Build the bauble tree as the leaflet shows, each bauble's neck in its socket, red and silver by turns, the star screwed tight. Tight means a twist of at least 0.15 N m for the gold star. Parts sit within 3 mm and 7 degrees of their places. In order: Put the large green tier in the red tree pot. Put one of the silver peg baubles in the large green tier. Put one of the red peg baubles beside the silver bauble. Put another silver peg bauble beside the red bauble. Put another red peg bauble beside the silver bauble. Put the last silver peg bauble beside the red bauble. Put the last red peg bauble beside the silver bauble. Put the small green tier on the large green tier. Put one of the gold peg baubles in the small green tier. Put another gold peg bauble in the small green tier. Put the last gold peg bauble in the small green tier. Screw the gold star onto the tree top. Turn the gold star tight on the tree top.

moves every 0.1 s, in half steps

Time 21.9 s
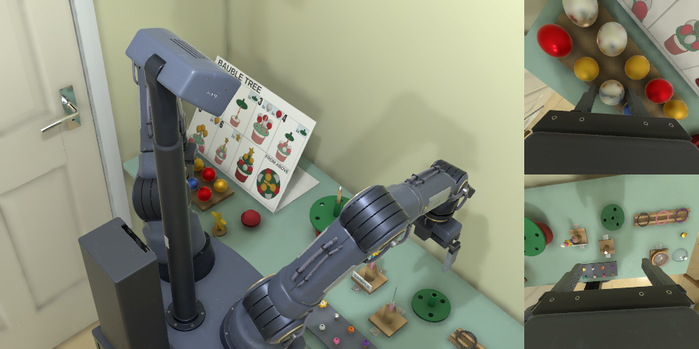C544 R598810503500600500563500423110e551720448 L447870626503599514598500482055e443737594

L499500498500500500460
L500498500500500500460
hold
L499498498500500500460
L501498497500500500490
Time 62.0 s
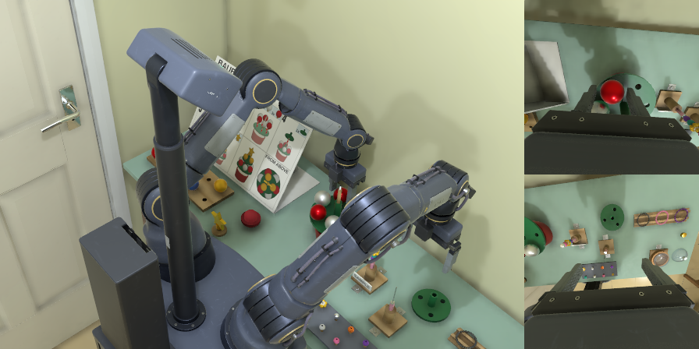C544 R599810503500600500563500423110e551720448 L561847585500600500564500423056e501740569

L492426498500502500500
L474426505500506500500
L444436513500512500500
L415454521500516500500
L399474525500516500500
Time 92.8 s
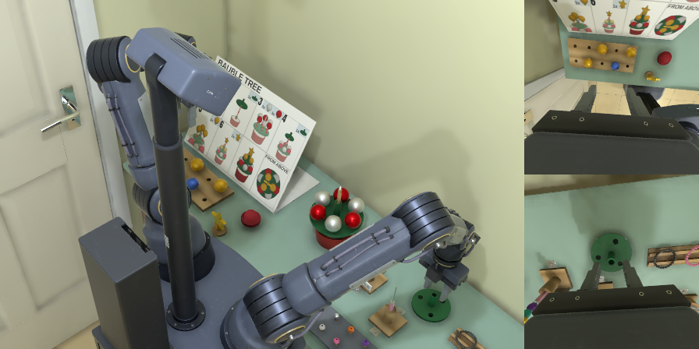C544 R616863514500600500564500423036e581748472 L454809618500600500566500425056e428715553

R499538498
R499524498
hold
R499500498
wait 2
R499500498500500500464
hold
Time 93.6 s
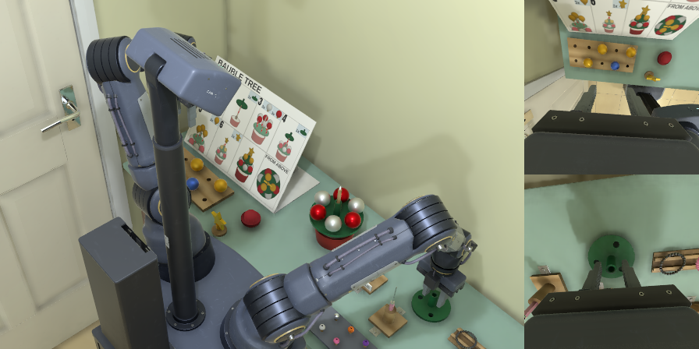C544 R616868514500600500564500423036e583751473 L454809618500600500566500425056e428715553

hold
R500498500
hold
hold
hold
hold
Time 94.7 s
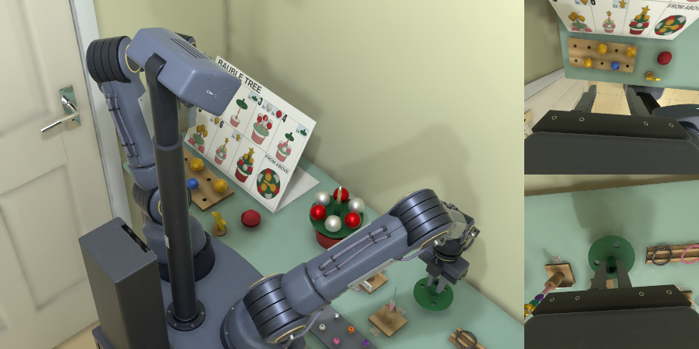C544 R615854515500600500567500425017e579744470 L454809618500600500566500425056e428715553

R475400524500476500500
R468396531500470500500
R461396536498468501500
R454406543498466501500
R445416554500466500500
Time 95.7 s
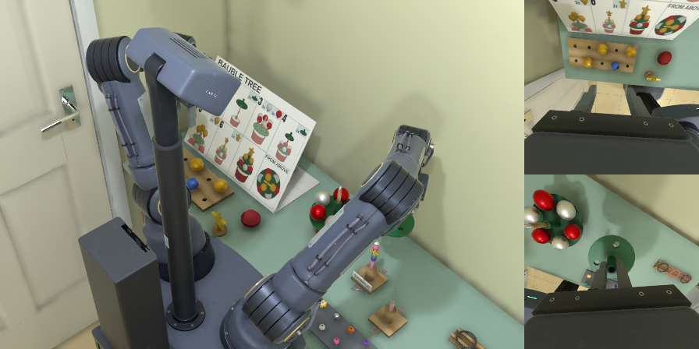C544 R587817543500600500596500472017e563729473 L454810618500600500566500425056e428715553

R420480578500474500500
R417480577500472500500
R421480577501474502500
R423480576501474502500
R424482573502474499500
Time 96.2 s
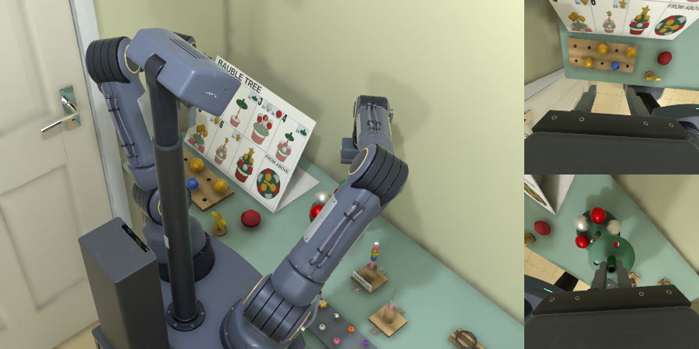C544 R566812564500600499600500495017e559732487 L454810618500600500566500425056e428716553

R438492558502480499500
R455506540500486500500
R474514522501492502500
R490510507
R499504498
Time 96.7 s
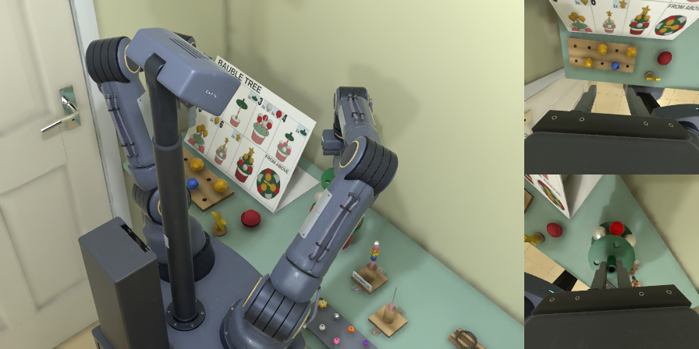C544 R557814572500600500600500505017e556735496 L454810618500600500566500425056e427716553

hold
hold
hold
R502512499
R503524498
R503532498
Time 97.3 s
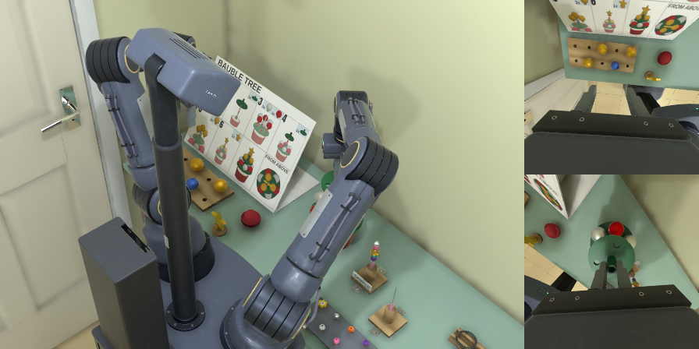C544 R558818572500600500600500504017e557736497 L454810618500600500566500425056e428716553

R501532497
R499536498
R499538496
R499542498
R499542498
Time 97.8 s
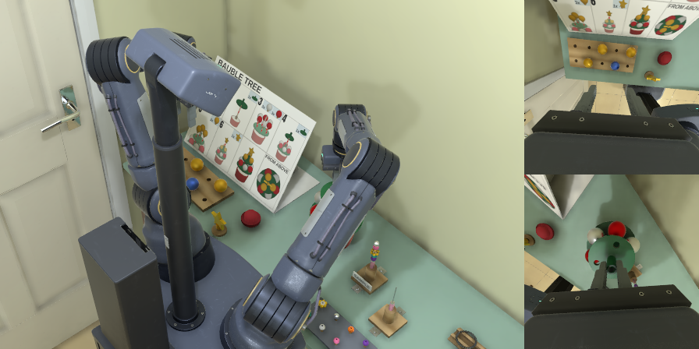C544 R558828572500600500600500504017e558739499 L454810618500600500566500425056e428716553

R499534498
R499524498
R499512498
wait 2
R499502498500500500523 L499498498500500500496
hold
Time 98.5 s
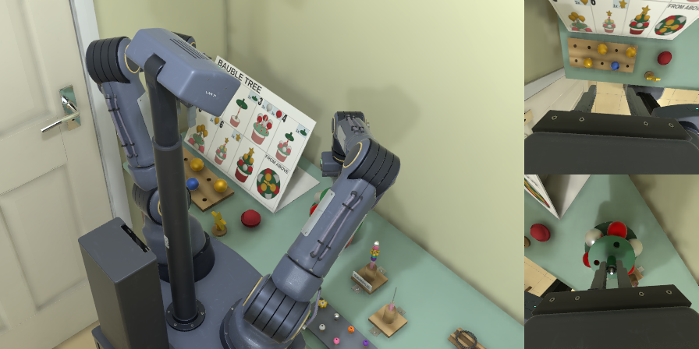C544 R558832572500600500600500504017e559740501 L454809618500600500566500425056e428716553

hold
hold
hold
L499498496
hold
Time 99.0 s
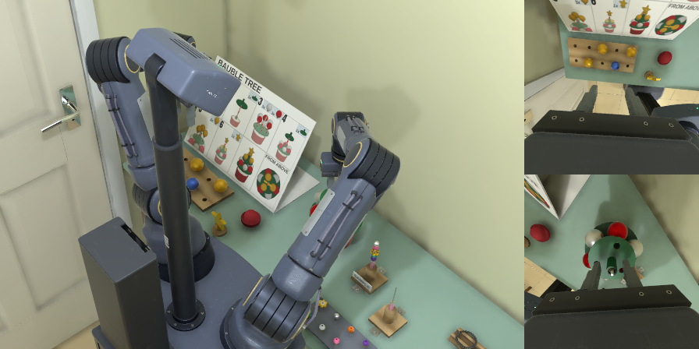C544 R558833572500600500600500504040e559741501 L454810618500600500566500425052e427716553

hold
R501484497 L507510496500498500500
R501462497 L520528494500496500500
R504446488 L534552489500492500500
R511442466500502500500 L544568487500490500500
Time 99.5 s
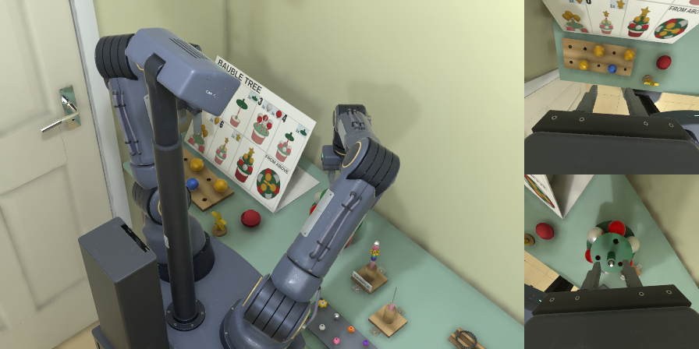C544 R558825571500600500600500504040e558738499 L459817617500600500569500427052e432715556

R522452439500506500500 L549578487500490500500
R531468417500510500500e512464425 L552580487502490499500e581508545
R535478402500512500500e513466415 L552584487502490499500
R538482398500512500500 L549584487502490499500
R536482396500510500500 L540588488500490500500
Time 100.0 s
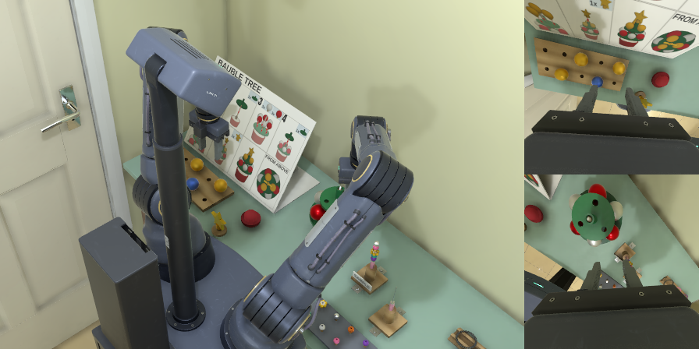C544 R567818548500600501600500495040e560728479 L472840615500600500575500434052e452719568

R536482396498510501500 L537584490502492499500
R536482399498510501500 L526574492502494499500
R536480399498512501500 L516560494
R538480398499512498500 L506540498
R538482398499512498500 L502520499
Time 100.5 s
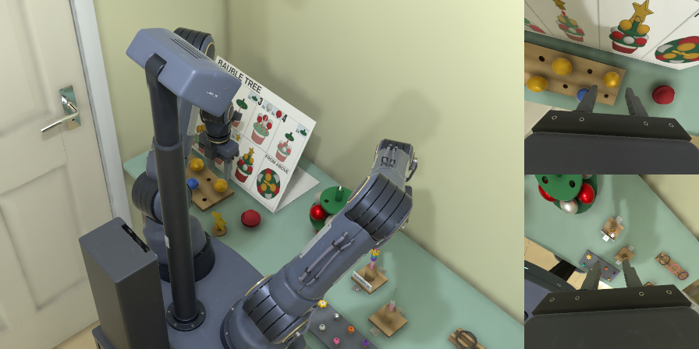C544 R577813522500600501599500485040e554721457 L477856614500600500577500437052e465727579

R534484400498510501500
R533484406498510501500 L501500497
R530484415500510500500
R523486434500508500500
R516492456
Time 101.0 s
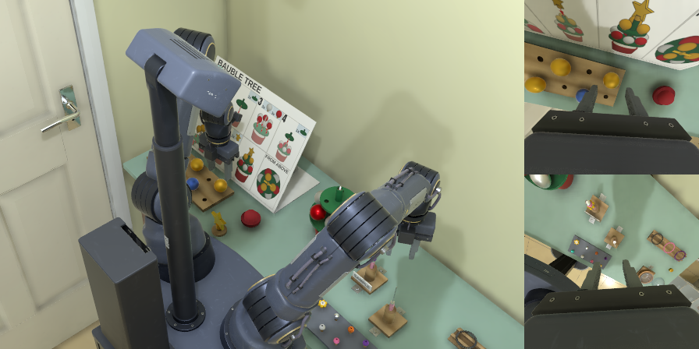C544 R585809502500600501597500477040e545718443 L477856613500600500577500437052e465728580

R507496478
R502498489
hold
hold
hold
L499518498
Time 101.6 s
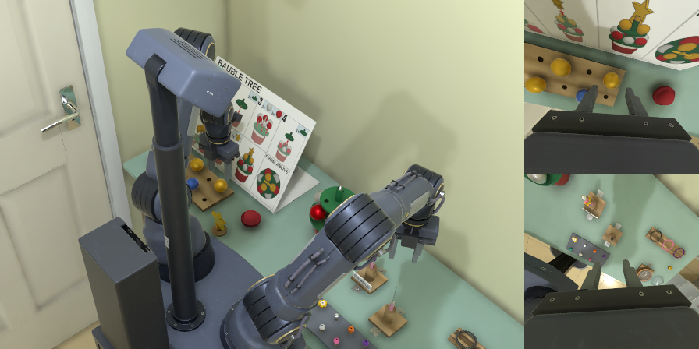C544 R585809500500600500597500477040e544718441 L477856614500600500577500437052e465728580

L497536499
L497548499
L500548500
L500544500
L499536498
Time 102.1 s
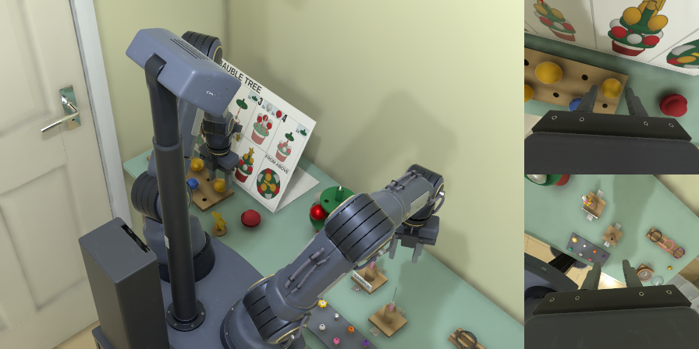C544 R585809500500600500597500477040e544718441 L477868614500600500577500437052e469735588

L497520499
L499510498
hold
L499500498
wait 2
L499498498500500500460
L499498498500500500460
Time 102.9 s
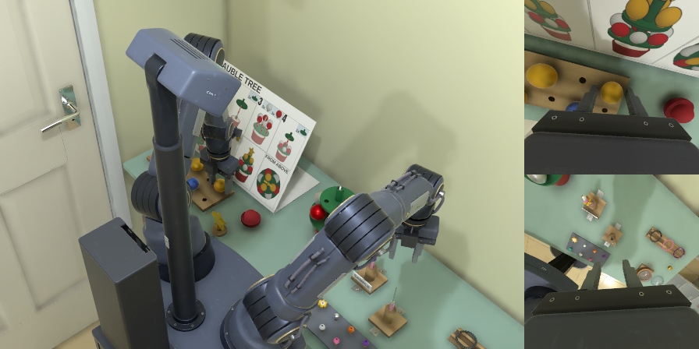C544 R585809500500600500597500477040e544718441 L477871614500600500577500437052e470738590

L499498498500500500460
hold
L500500500500500500460
L500500500500500500490
L499484498500500500490
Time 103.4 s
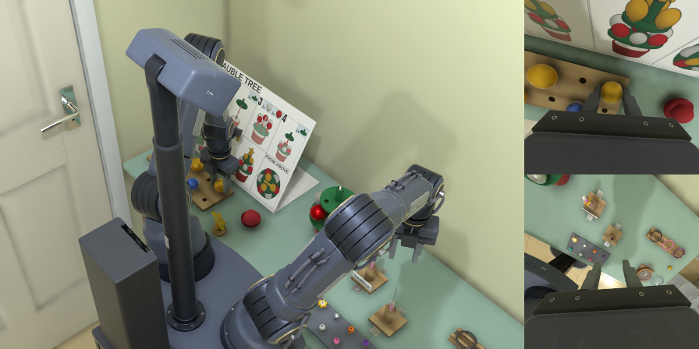C544 R585809500500600500597500477040e544718441 L477870614500600500577500437039e470738590

L499458498500500500490
L507430496
L518412491500504500500
L529402486500506500500
L538398482500506500500
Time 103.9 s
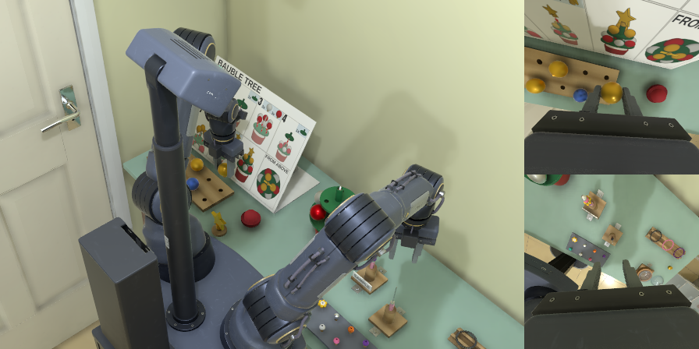C544 R585809500500600500597500477040e544718441 L481850612500600500576500435039e466726577

L550398478500506500500
L563406472498508501500
L574422467498508501500
L589434464500508500500
L596452460500508500500
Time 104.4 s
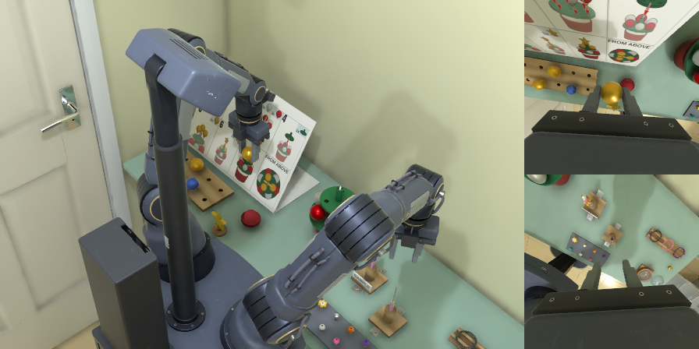C544 R585809500500600500597500477040e544718441 L500829604500600500571500430039e461717562

L601464457500508500500
L603472455499506498500e552504477
L604474454499506498500
L607476455500506500500
L605478456500506500500
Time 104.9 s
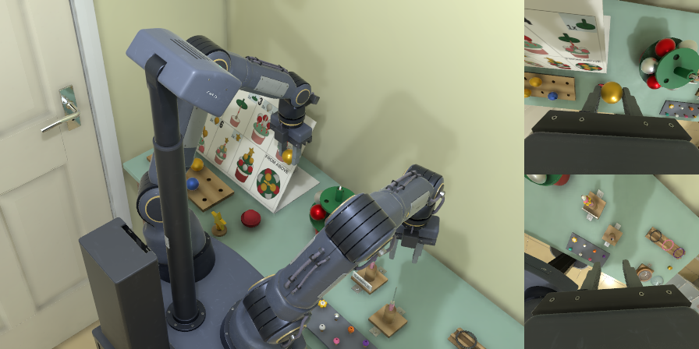C544 R585809500500600500597500477040e544718441 L528822593499600500567501426039e474718557

L607476455499506498500
L601476457499508498500
L599478458
L598480459502506499500
L582490464502506499500
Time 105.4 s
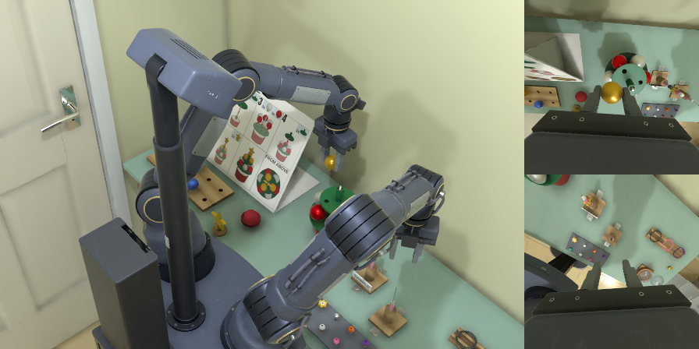C544 R585809500500600500597500477040e544718441 L554817583500600500563501422039e489724552

L559504473
L532512486499502498500
L512510497
L500504500
hold
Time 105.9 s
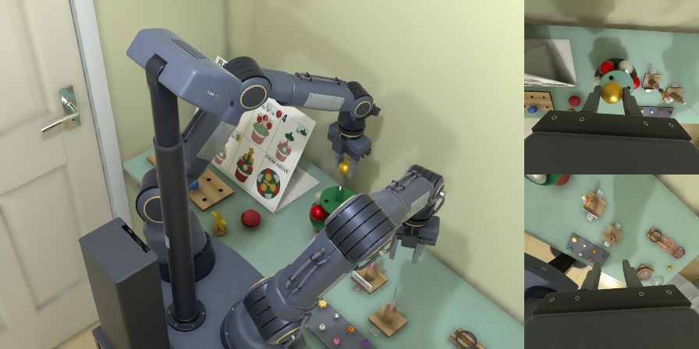C544 R585809500500600500597500477040e544718441 L561819580500600500562500421039e495728551

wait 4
L495498503
hold
hold
L497500499
hold
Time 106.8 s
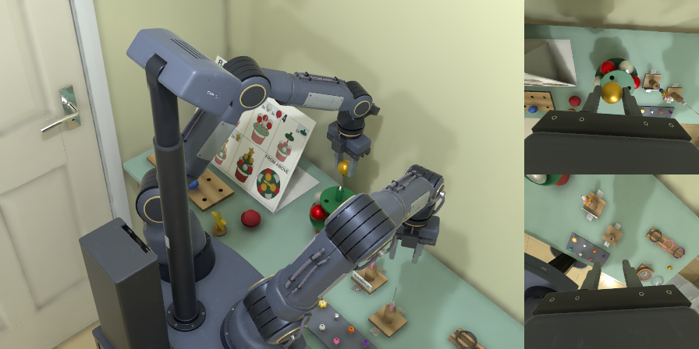C544 R585809500500600500597500477040e544718441 L561819580500600500562500421039e495727551

L497504499
L496524498
L496546498
L496556498
L498554497
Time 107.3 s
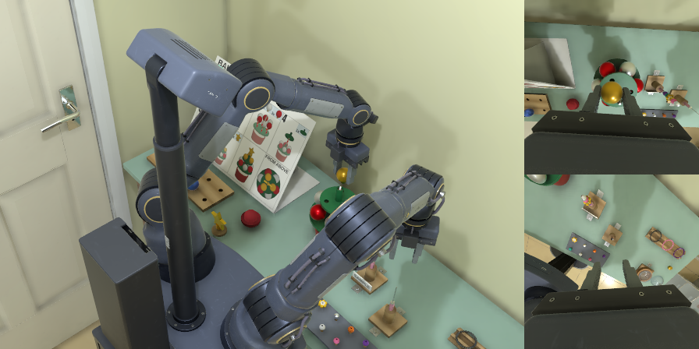C544 R586809500500600500597500477040e544718441 L560827580500600500562500421039e498730552

L498542497
L497530499
L498520501
L497518499
L497510499
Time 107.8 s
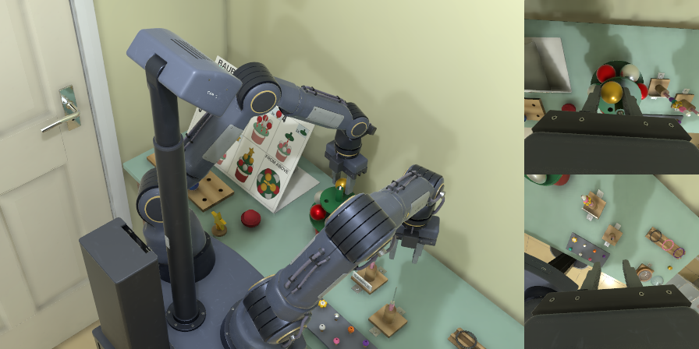C544 R585809500500600500597500477040e544718441 L560835580500600500562500421039e501733553

hold
hold
L496500501500500500513
hold
hold
hold
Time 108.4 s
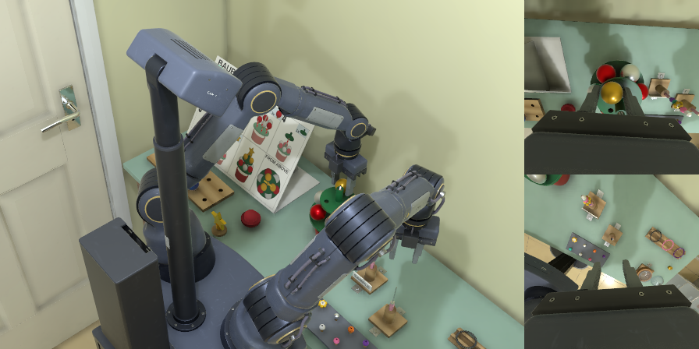C544 R586809499500600500597500477040e544718441 L560836580500600500562500421051e501733553

hold
hold
L500486500
L500462500
L489444505500502500500
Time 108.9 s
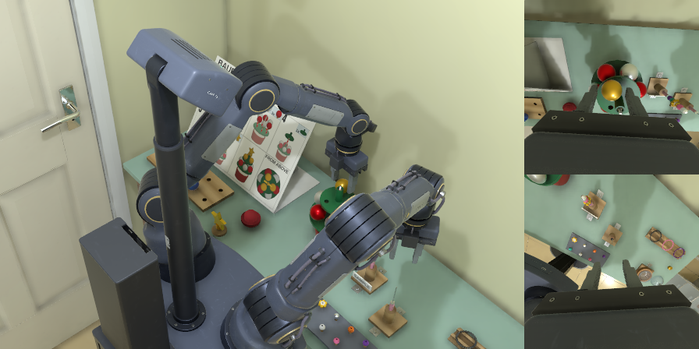C544 R586809500500600500597500477040e544718441 L560831580500600500562500421052e500731552

L468440514
L442458529500504500500e454470507
L418486543500508500500e449472517
L403504553500510500500e446476527
L396510557500510500500
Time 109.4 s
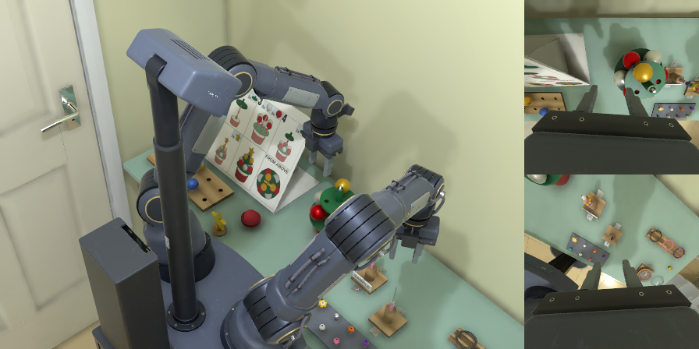C544 R585809500500600500597500477040e544718441 L543825589500600500557500418052e487724555

L398510556500510500500
L395512556501508502500
L399512553501508502500
L397510555500510500500
L398510556500510500500
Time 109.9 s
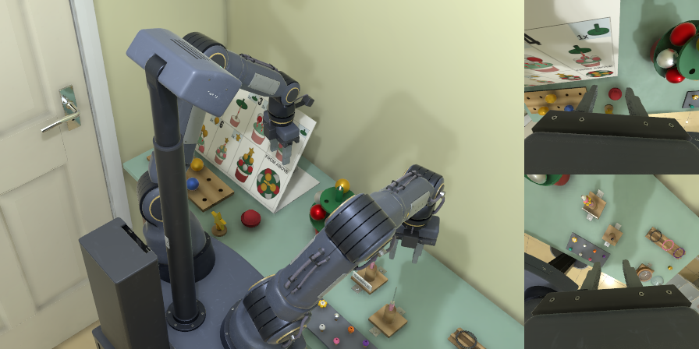C544 R585809500500600500597500477040e544718441 L516828604501600500549500413052e472720563

L398510556500508500500
L401510554501508502500
L401510554501510502500
L399512553500510500500
L399512553500510500500
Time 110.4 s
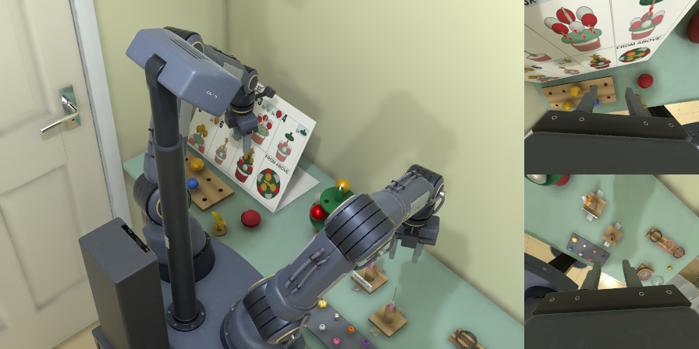C544 R585809500500600500597500477040e544718441 L490832618501600500542500409052e459720569

L399512553500508500500
L401514554501508502500
L403524553501508502500
L405538552500508500500
L418556543500506500500
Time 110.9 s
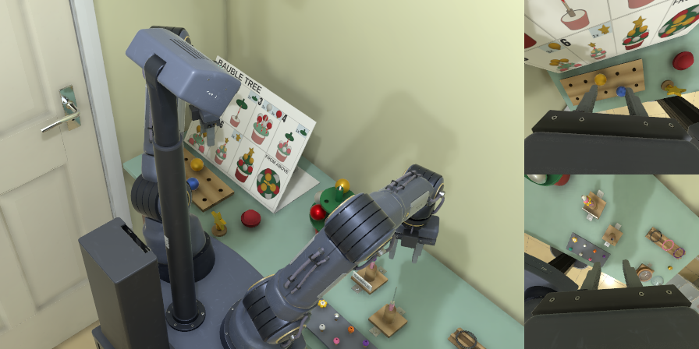C544 R585809500500600500597500477040e544718441 L465839632500600499535499406052e453724577

L437576532503504501500e512540557
L463580520
L479570509
L489548502500500500500
L496522501
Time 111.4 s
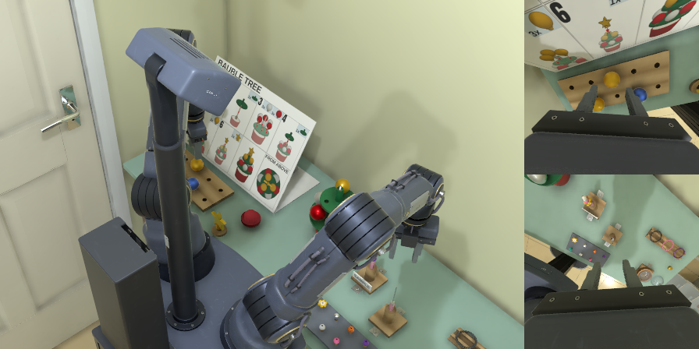C544 R585809500500600500597500477040e544717441 L458856636500600500534500406052e455733590

L500506500
hold
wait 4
L501498497
L501498494
hold
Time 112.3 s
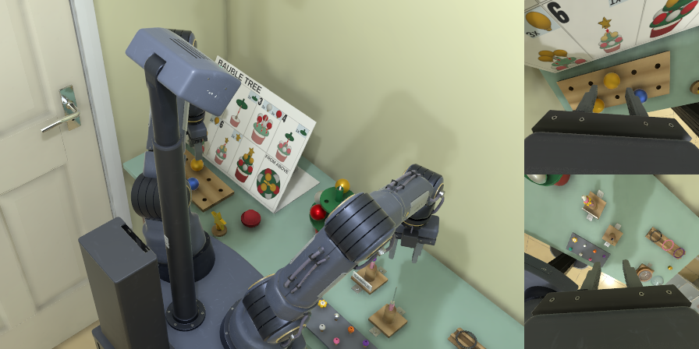C544 R585809500500600500597500477040e544717441 L458856636500600500534500406052e455734590

hold
hold
L499518498
L499536498
L499548498
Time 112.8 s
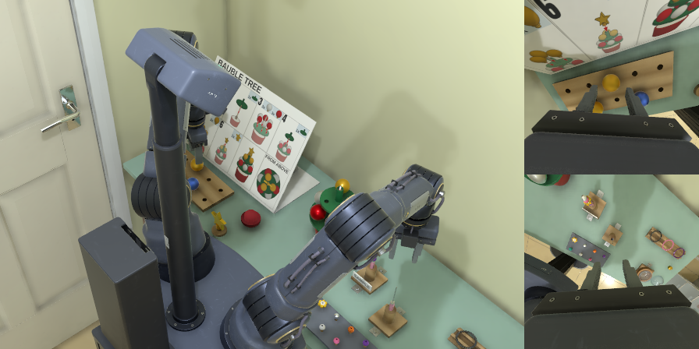C544 R585809500500600500597500477040e544717441 L458861636500600500534500406052e455736592

L499548498
L499544498
L499536498
L499522498
L499508498
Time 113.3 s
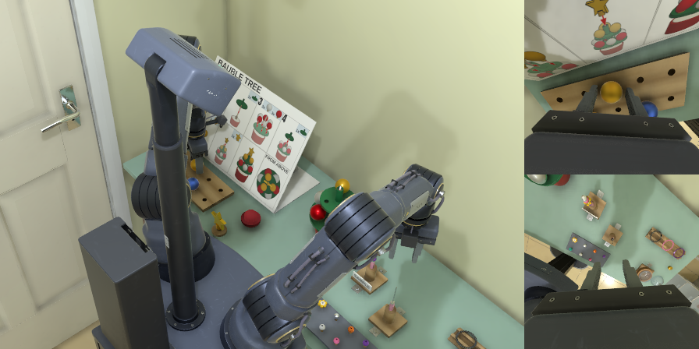C544 R585809500500600500597500477040e544717441 L458870636500600500534500406052e457743598

L499502498
hold
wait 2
L499498498500500500460
L499498498500500500460
L499498498500500500460
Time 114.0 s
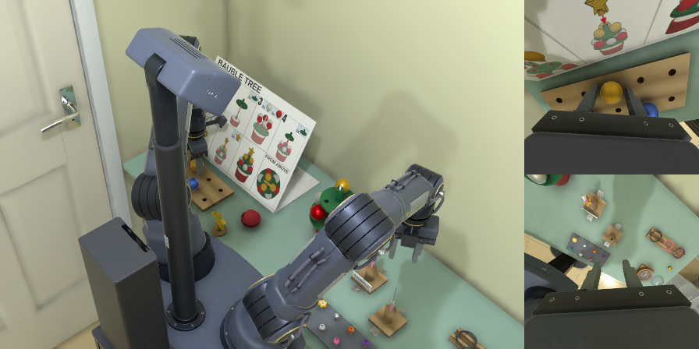C544 R585809500500600500597500477040e544717441 L458871636500600500534500406044e457743598

L499498498500500500460
L499498498500500500490
L500498500500500500490
L499484498500500500490
L501458497
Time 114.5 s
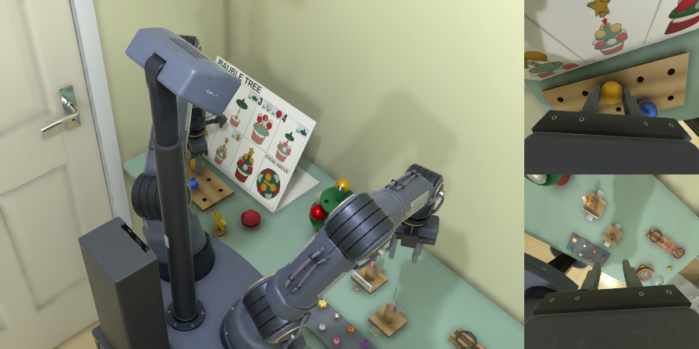C544 R585809500500600500597500477040e544717441 L458869636500600500534500406039e456742598

L506430494502504499500
L516412487502510499500
L525402481500514500500
L535394474498518501500
L545398467498522501500
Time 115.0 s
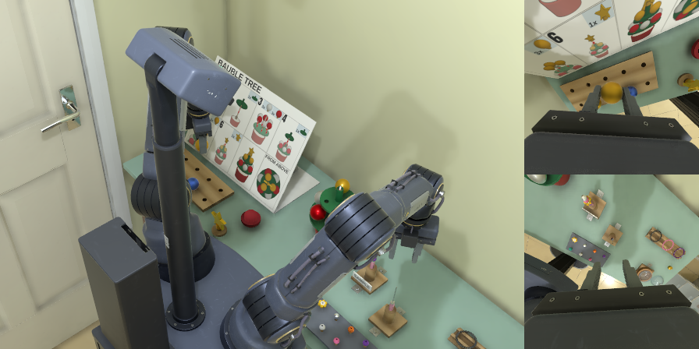C544 R585809500500600500597500477040e544717441 L464845632500600500523500403039e454728584

L557408459500524500500
L569424452500522500500
L579440445500522500500
L587454439498522501500
L594468435497520499500e517488472
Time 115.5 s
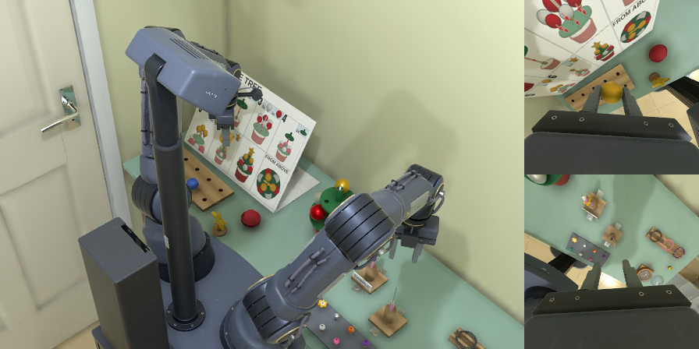C544 R585809500500600500597500477040e544717442 L484828619499600500503500400039e450719570

L594478435499518498500
L595482434500518500500
L593484433500520500500
L594484435499520498500
L592484436499518498500
